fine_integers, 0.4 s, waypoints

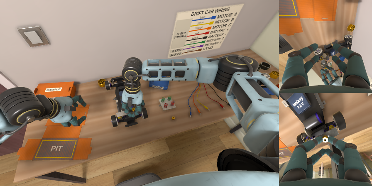R 409 -78 137, -16 8 -98, -49 -87 0, 10, tips 19 -14 130, 19 13 130, -19 5 130, -19 -6 130. L 436 134 202, 37 -27 -89, 87 -23 43, 36, tips 19 26 131, 19 -26 131, -19 -26 131, -19 26 131. Base. Head -17 53. Camera 125 -22 656, 58 -18 -80, -29 -96 0
40910,-7762,13654,-29893,7765,2679,1039,1890,-1372,13032,1857,1287,13032,-1857,545,13034,-1857,-584,13042,43615,13360,20233,21533,16036,1943,3613,1857,2610,13107,1857,-2623,13096,-1857,-2589,13133,-1857,2592,13097,0,0,0,-2988,9198

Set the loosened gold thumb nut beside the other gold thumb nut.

40898,-9390,13638,-30633,-8313,2736,0,1873,-659,12757,1857,165,12594,-1857,-593,12488,-1857,510,12522,43630,13354,20234,21539,16036,1947,3607,1857,2633,13111,1857,-2652,13140,-1857,-2627,13140,-1857,2624,13141,-1,2,0,-2984,9196
